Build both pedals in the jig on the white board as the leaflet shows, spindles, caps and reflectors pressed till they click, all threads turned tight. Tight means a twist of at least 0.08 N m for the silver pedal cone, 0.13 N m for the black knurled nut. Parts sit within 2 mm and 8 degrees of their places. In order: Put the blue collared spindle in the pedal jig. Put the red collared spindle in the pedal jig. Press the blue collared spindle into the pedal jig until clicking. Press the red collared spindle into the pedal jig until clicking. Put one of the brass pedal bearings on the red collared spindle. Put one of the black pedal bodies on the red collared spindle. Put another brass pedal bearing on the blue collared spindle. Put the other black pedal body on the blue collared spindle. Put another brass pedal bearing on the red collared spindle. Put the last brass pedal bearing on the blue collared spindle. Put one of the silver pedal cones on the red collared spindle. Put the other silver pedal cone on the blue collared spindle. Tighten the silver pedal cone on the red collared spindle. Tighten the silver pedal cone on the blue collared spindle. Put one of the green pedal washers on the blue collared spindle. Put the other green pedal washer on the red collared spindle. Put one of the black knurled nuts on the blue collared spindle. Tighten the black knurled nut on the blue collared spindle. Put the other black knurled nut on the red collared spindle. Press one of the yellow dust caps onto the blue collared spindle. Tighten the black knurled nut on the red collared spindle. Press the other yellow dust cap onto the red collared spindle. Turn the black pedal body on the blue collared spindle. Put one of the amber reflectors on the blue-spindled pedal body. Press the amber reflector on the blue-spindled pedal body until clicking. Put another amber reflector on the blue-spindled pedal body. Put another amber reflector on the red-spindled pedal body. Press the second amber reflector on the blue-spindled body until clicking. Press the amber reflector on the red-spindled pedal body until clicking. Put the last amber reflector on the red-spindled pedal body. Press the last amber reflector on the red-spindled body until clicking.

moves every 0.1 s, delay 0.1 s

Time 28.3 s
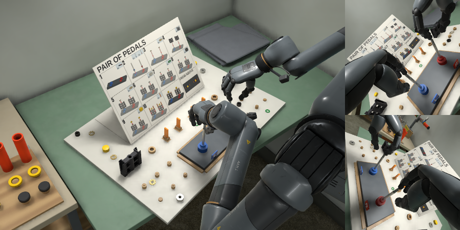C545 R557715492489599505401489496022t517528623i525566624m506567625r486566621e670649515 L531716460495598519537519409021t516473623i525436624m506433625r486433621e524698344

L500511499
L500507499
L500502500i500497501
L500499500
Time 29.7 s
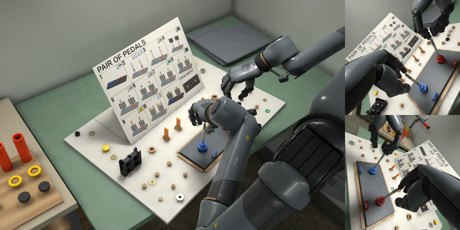C545 R557715493489599505401489497022t517528623i525566624m506567625r486566621e670649515 L531715460496599515537515408029t516478625i526426627m506439621r486437619e522697346

Lt501531497i503474497m500513463r501519456
Lm500505477r500508467
Lr500501484
Lm500501494r500500494
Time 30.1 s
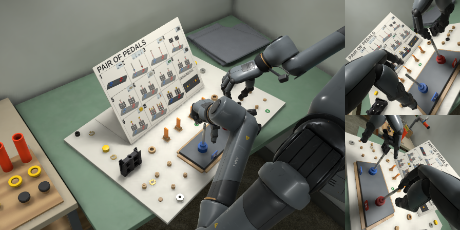C545 R557715493489599505401489497022t517528623i525566624m506567625r486566621e670649515 L531715460496599515537515408068t517512622i529397624m506457580r487461572e522697346

Lm500499496r500499496
Lm500499497
R500503500
R500506500
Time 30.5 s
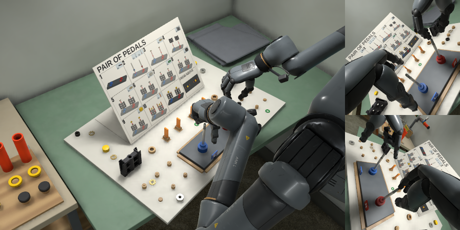C545 R556715493489599505401489497022t517528623i525566624m506567625r486566621e670649515 L531715460496599515537515408070t517513622i529397624m506456575r487460567e522697346

R500507500
R501509500i500500501
R501511500
R502514501
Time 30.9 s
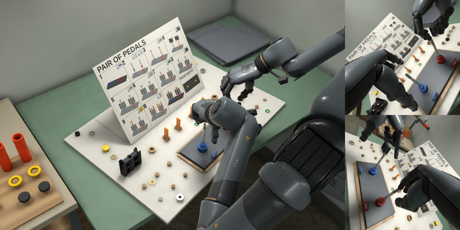C545 R556716493487599506401487496021t517528623i525565624m506567625r486566621e670651515 L531715459496599515537515408070t517513622i529397624m506456575r487460567e522697346

R502516502i500502502
R502517503i500503502
Ri500504502
Ri500506502
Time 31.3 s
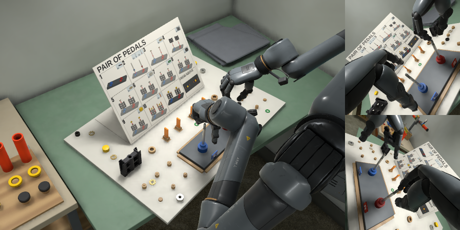C545 R556716493485599506401486496020t517528623i525562623m506567625r486566621e671652515 L531715459496599515537515408070t517513622i529397624m506456575r487460567e522697346

hold
Ri501507503
Ri501507503
Ri501508503
Ri501509503
R503517501 L498500501
R503515501i501510503 L491502500t500489502i500504501
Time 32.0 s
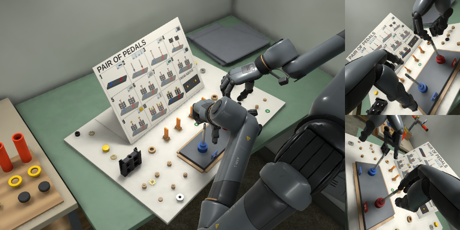C545 R556716493485599506401486496021t517528623i525563624m506567625r486566621e671652515 L531715459496599515537515408070t517513622i529397624m506456575r487460567e522697346

R503511501i501510503 L477505499499499500500t500484501i499510501
R502506501i501510503 L464508498499498499500t500484497i499510500
R500502501 L454509497499497499500t500488492i499508499
R499498501 L449510496499497499500t500488485i500507493
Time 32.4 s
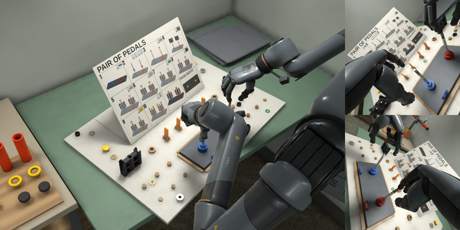C545 R557716493487599505401487496023t517528623i525567626m506567625r486566621e671651515 L521717459496599513538514409047t517496621i528408626m506456575r487460567e521695343

R499497500i501507500 L449509497499498499500t500489488i500510487
R500496500i500498499 L450509497499497499500t500489492i500511485
R501497500i499494498 L450508496499497500500t500491497i500510490
Ri499494498 L450508496499497500500t500496499i499510496e488487500
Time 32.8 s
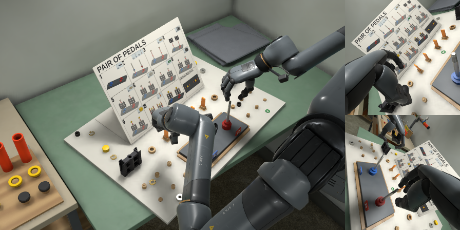C545 R557715493489599505401489497025t517528623i526572626m506567625r486566621e671649515 L498722458497599511542511410026t518481608i527422611m506456575r487460567e516690341

Ri500496499 L451509496499497500500i500499500
L450510497499497500500t500496500i500501499m500500498r500499498
Ri500499500 L450512500499497499500t500498500i500503499m500501500r500499500
L452513505499496499500t500502500i500504499m500501500r500500499
